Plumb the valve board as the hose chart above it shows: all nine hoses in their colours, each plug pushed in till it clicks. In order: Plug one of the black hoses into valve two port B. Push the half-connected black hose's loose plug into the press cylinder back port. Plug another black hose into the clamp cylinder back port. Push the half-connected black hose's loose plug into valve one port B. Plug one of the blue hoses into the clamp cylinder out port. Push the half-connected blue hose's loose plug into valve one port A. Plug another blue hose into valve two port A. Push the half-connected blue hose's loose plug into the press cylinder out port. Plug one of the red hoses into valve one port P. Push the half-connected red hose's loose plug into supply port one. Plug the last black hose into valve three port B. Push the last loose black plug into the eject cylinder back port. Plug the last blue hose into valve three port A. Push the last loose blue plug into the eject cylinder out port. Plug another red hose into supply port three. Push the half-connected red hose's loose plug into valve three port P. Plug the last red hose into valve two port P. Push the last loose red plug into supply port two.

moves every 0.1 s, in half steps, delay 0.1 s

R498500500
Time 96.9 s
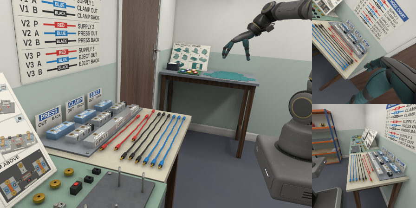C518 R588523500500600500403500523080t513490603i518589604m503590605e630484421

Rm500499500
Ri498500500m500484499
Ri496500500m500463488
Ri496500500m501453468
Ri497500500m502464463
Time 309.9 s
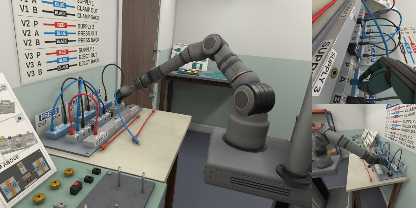C518 R460585516446576536429482432000t508532603i513549606m505537558e559514482

hold
hold
R500508504
R500502504
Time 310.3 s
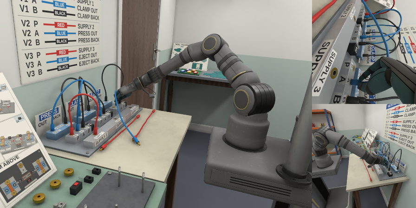C518 R460585516446576536429482432000t508532603i513549606m505537558e559514482

R500498504
R500494504
R500494504
hold
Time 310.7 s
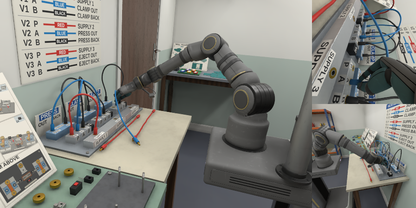C518 R460585516447577536429482432000t510532604i513548606m505537558e559513481

Rt503503500i501494498m500500501
R506492503t502497500i500502499m500500503
R526468497496500496500t502493500i499507499m500500504
R548442485489500491500t501492500i499507499m500500502
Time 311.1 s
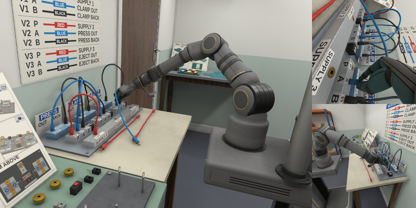C518 R460584516447577536429483432000t511531604i513548606m505537559e559513481

R559426455476500476500i499507499m500500502
R559426425463498462500i500503500m500500502
R546440398452498451500
R535456385447496447500
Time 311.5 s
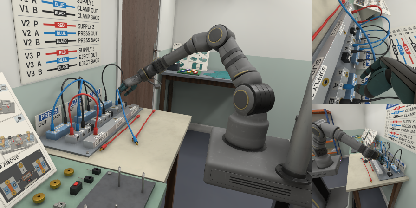C518 R468575510455585527427483433010t512524604i513555605m505537562e562503474

R526474378445496442500m500500499
R520484375445496442500m500500499
R518492373445496440500
R516498371445496442500
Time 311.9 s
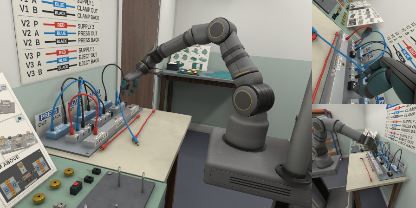C518 R473570490481598500424485437010t513523604i513556605m505537562e559499466

R516508373445496442500
R518518375445496442500
R522534378445496442500
R525554382447496445500
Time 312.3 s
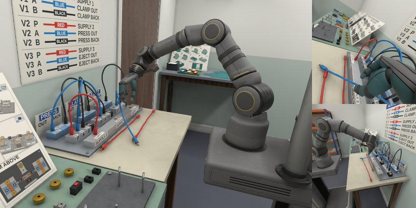C518 R477570469512595470421491439010t513523604i513556605m505537562e553501464

R526580400456498456500
R523600424469498469500
R517596449482500482500
R513580471
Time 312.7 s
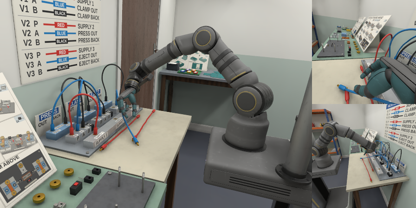C518 R481581451536578448420496440010t513523604i513556605m505537562e546508467

R508550485
R505526494
hold
hold
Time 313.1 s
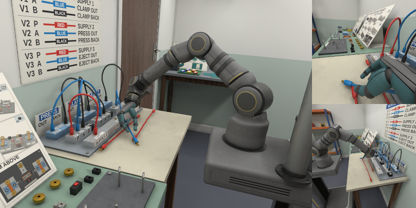C518 R483591447538574445420496440010t513523604i513556605m505537562e543513469

hold
hold
R510502485507508507500
R521508472517514512500
